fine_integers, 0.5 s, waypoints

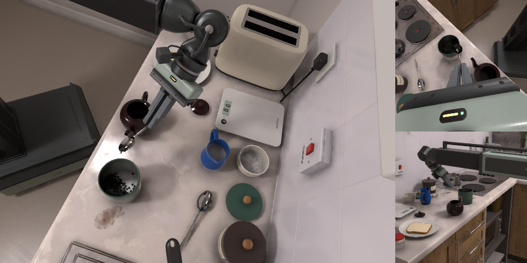R 411 -598 152, -58 -19 -79, -30 95 -1, 7. Camera 293 -872 703, 34 33 -88, 87 -46 17
41123,-59757,15190,3711,-24617,1366,679

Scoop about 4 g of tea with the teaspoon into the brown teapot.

47093,-52270,15136,3712,-24735,1293,33
